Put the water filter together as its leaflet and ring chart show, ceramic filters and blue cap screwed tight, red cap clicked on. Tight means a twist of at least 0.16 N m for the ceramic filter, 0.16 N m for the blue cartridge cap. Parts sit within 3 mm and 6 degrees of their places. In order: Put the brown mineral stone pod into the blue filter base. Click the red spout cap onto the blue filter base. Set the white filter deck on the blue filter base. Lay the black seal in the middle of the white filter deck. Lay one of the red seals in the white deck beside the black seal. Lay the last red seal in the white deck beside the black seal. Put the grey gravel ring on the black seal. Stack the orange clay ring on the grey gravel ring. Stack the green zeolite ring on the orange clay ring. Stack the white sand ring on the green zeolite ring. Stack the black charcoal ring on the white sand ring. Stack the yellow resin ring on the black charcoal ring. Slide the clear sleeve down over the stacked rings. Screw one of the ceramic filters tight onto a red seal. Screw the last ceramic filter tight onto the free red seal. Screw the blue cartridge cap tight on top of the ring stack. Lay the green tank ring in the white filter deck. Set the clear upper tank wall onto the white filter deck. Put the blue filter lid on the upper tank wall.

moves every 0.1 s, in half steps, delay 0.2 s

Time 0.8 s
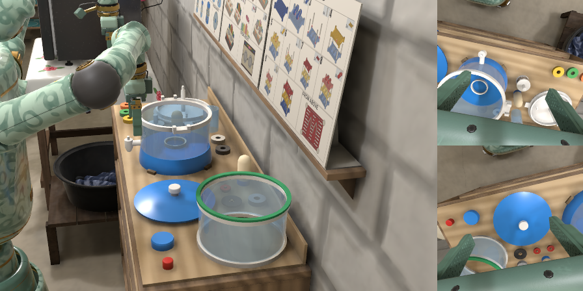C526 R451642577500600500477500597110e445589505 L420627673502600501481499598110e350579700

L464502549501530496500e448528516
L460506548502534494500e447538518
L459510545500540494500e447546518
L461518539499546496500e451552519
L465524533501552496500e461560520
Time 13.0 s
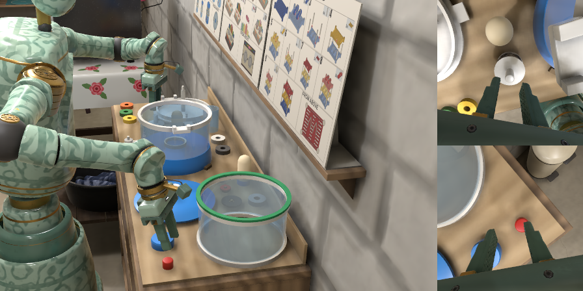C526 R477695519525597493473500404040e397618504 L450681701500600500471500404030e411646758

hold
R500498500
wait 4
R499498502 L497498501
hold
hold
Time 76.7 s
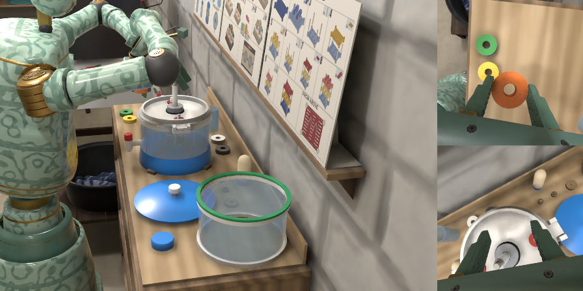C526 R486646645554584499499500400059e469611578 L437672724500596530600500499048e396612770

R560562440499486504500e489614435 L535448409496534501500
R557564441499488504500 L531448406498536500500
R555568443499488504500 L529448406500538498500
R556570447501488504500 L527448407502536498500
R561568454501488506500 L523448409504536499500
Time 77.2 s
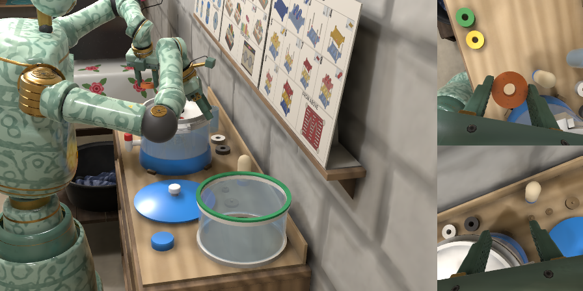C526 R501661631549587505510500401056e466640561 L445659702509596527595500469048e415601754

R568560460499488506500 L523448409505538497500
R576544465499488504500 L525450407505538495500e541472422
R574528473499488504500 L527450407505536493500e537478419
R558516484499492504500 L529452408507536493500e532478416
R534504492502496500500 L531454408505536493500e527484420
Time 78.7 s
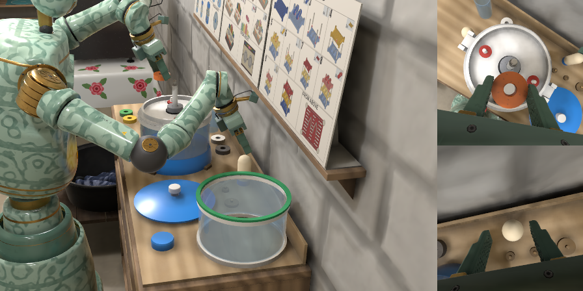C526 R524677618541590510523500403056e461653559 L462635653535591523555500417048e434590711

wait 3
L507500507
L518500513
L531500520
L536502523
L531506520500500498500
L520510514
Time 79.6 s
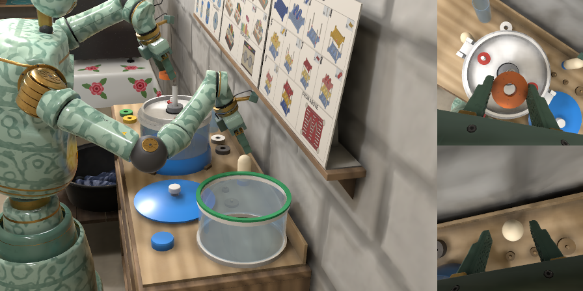C526 R524677619541590510523500403056e461653559 L468635657534591523555501417048e434593714

L509514508
L502516502
L500518500
L498518500
L498516500
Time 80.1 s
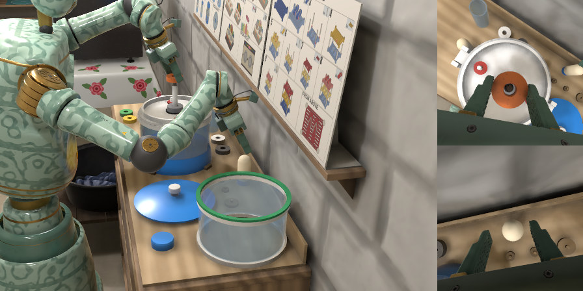C526 R524677618541590510523500403056e461653559 L471640659535591524555500417048e436597716

L498518500e506518499
L498530500e510532502
L498544500e509534506
L500554500e509538504
R500498500 L500554500e509542504
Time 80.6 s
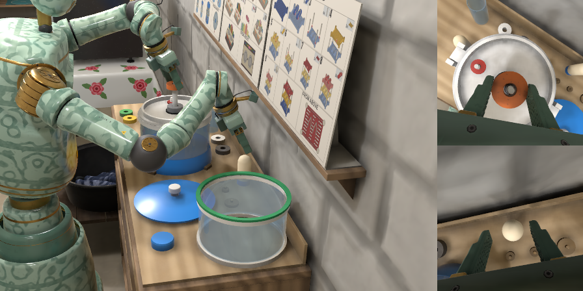C526 R524677619541590510523500403056e461653559 L471648659535591524555500417048e438603716

L498544500
L498532500
L498520500
L498512500500500500515
L498504500500500500511
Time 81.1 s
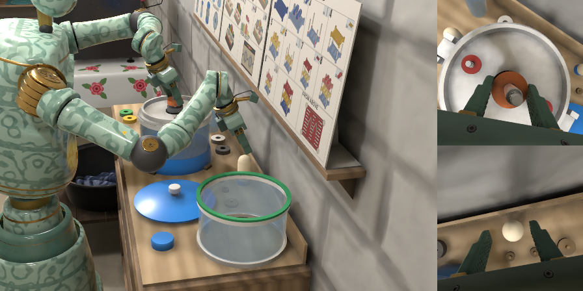C526 R524677619541590510523500403056e461653559 L471659659535591524555500417048e439611717

hold
hold
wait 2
L500484500
L500468500
L498446500
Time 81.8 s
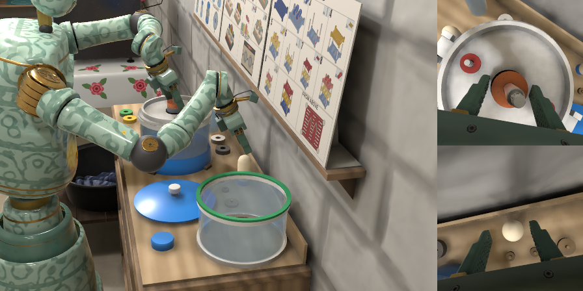C526 R524677619541590510523500403056e461653559 L471658659535591524555500417059e439611717

L498428500
L498424500
L498432502500498500500e486456499
L500452510500494500500e489470502
L502470521500486500500
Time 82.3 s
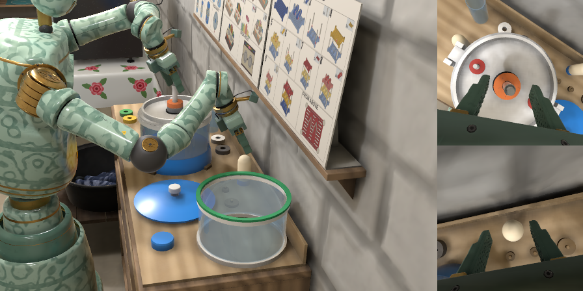C526 R524677618541590510523500403056e461653559 L471641659535591524556500417059e436598716

L499488536500476500500
L497500550500470500500
L492510557500466500500
L485520560500464500500
L477528561502462500500
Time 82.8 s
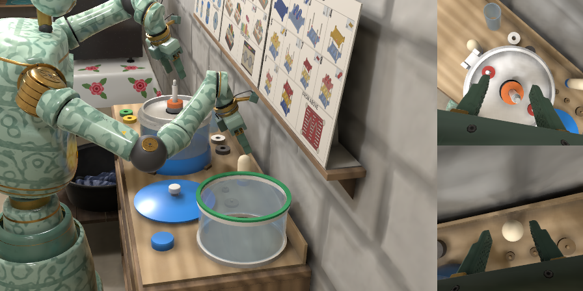C526 R524677619541590510523500403056e461653559 L471638668530591529570500429059e432592721

L472534564502462500500
L468540565500462500500e484506544
L464546565500462502503
L461550566500462502500
L461548566502464500500
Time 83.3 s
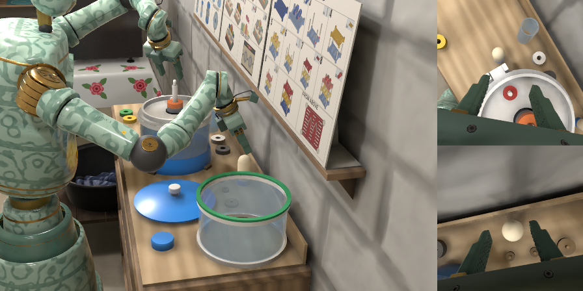C526 R524677619541590510523500403056e461653559 L464647685518591538591499458061e428592732

L459550568502464500500
L459552568502462500500
L457554569502462500500
L455554569502464500500e472528552
L453554569502464500500e470532553
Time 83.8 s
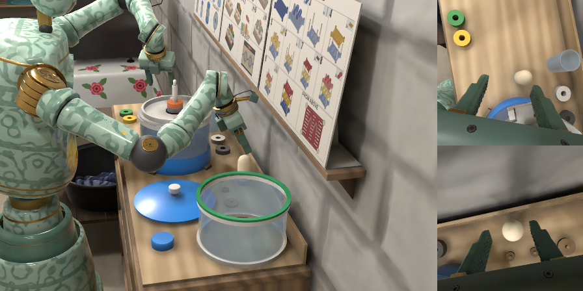C526 R524677619541590510523500403056e461653559 L454662703504590543600500492062e421596745

L451556570502462500503e464532552
L446556572502462500500e458534553
L442554571502464502500
L441552568500464502500
L441550567500464500500
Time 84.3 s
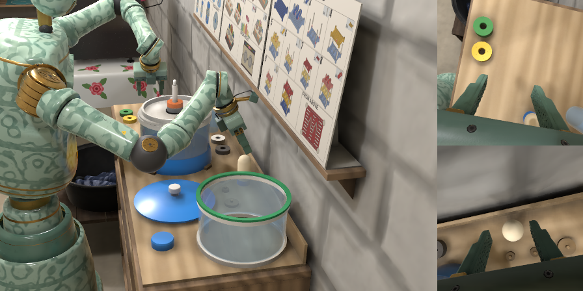C526 R524677619541590510523500403056e461653559 L440677723489590542596500526065e410605760

L438550564502462500500
L436546561500462500500
L439542556500466500500
L440538550498470500500e421542532
L455526536498478498500e433536524
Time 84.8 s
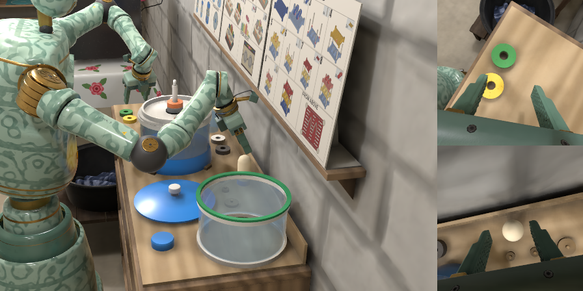C526 R524677619541590510523500403056e461653559 L422692742474590535580500560065e392615772

L469516523500488498500e457524512
L486508510
L496500501500498500500
hold
hold
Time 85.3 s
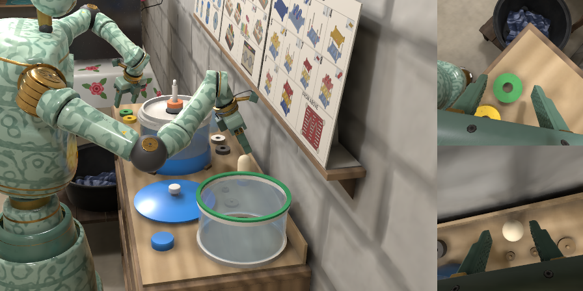C526 R524677619541590510523500403056e461653559 L415696748471591531573500568065e381620776

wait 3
L500498498
hold
L500500500
L500500500
hold
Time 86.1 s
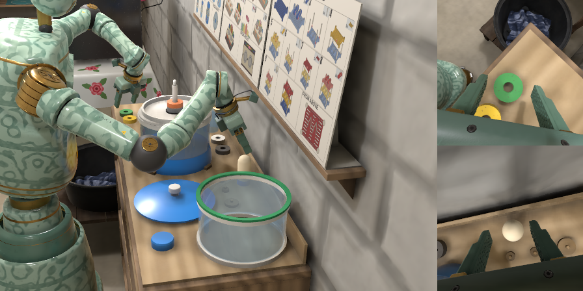C526 R524677619541590510523500403056e461653559 L415696747471591531573500569065e381620776

L500506500
L500518500
L500528500
L500534500
L500532500
L500522500
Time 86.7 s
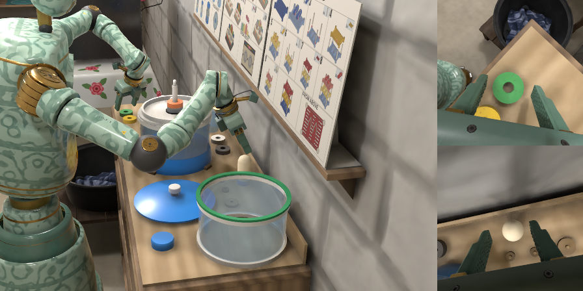C526 R524677619541590510523500403056e461653559 L415701747471590531572500569065e383623775

L500512500
hold
hold
L498498500500500500478
hold
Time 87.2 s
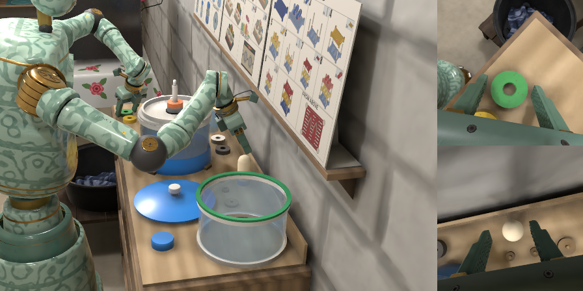C526 R524677619541590510523500403056e461653559 L415705747471590531573500569065e384624775

hold
hold
hold
L500498500500500500494
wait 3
L498490500500502500490
L501478496
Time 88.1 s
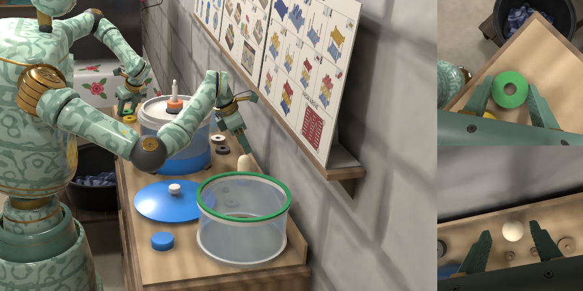C526 R524677619541590510523500403056e461653559 L415705748471590531573500569049e384624775

L515466486502506500500
L529458473504512503500
L545452453505522505500
L554448441505530505500
L555446433506534503500
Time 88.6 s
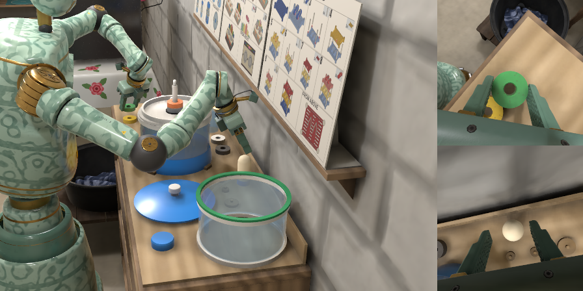C526 R524677619541590510523500403056e461653559 L421696742473589536579500561049e393619772

L551446430504536503500
L543448431502536500500
L537448432500538500500
L532448435500536500500
L528448434500536500500
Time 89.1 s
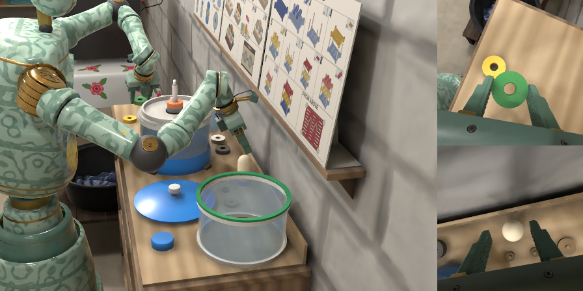C526 R524677619541590510523500403056e461653559 L435682723485588546595500531049e413608758

L524450435498536500500
L522450435498538500500
L522452435498538500500
L520452435498536502500e524480456
L520452435496536501500
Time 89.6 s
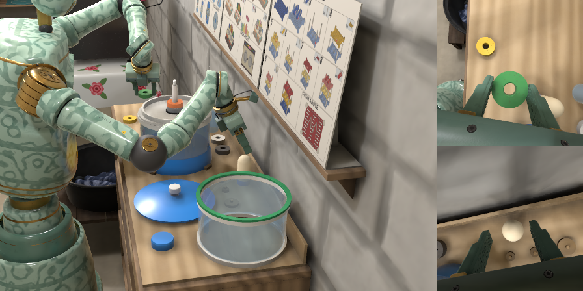C526 R524677619541590510523500403056e461653559 L442668705502588548600500497049e422597745

L518452434496536499500
L518452432498538500500
L519454430498538502500
L521454431496536501500
L521454431496536499500
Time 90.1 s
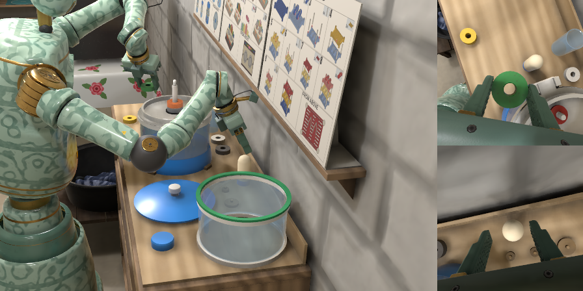C526 R524677619541590510523500403056e461653559 L448655687517589542593501462049e427592733

L523454431498538500500e518498459
L525454429498538500500e520506457
L529456428498536502500
L533458429498536500500
L537460432498534500500
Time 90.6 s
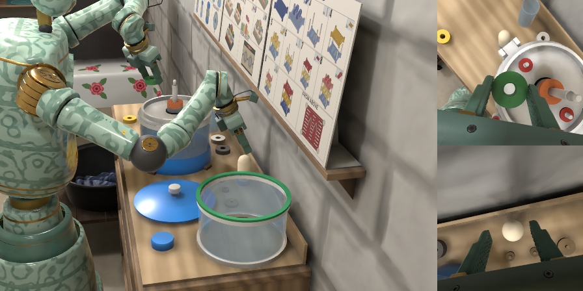C526 R524677619541590510523500403056e461653559 L455641665529590531572501431049e432591721

L536464437498532500500
L529476454498524500500
L519486473498514498500
L508492489498506498500
hold
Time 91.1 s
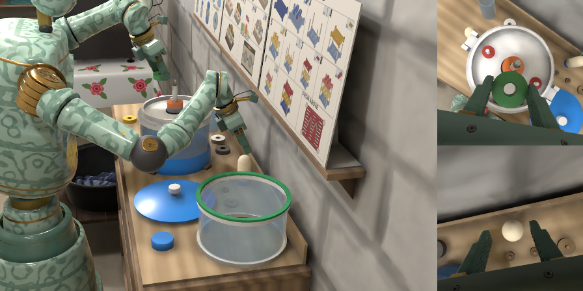C526 R524677618541590510523500403056e461653559 L463635653535591524556500417049e435593711

hold
L500500500
L502500500
L509500506
L520500514
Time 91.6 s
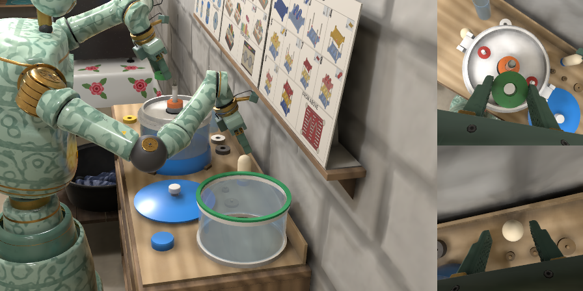C526 R524677619541590510523500403056e461653559 L463635653536591523555500417049e435593711

L530502524
L536504527
L529508520
L514514511
L504518503
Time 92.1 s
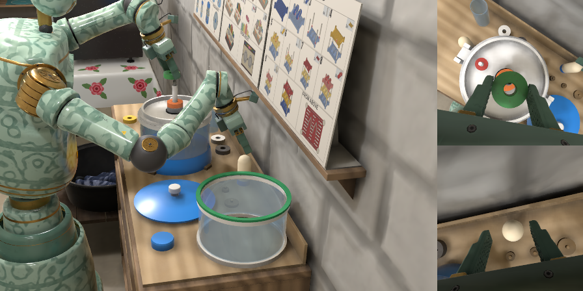C526 R524677619541590510523500403056e461653559 L471636658535591523555500417049e436598715

L500518500
L500518500
L498520502
L498522502
L498526500
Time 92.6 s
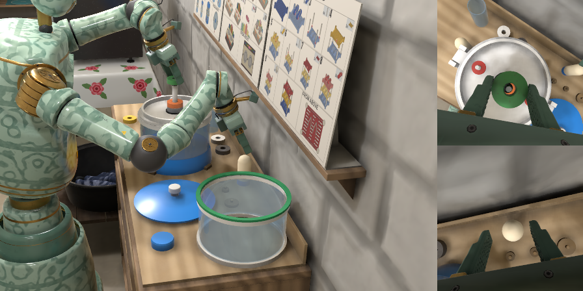C526 R524677619541590510523500403056e461653559 L472642659536590523555500417049e437602716

L498538500
L498550500
L500548500
L500536500e506534501
L498522500e504526501
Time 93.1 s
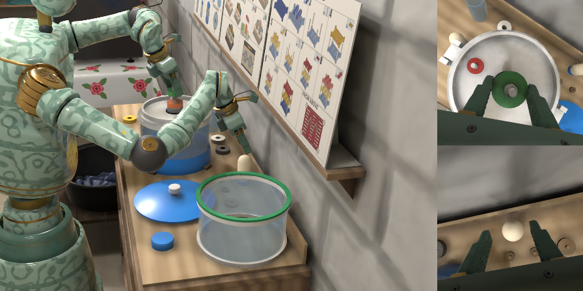C526 R524677619541590510523500403056e461653559 L472652659535591523555500417049e439610716

L498512500500500500514
L500504500500500500510
hold
hold
hold
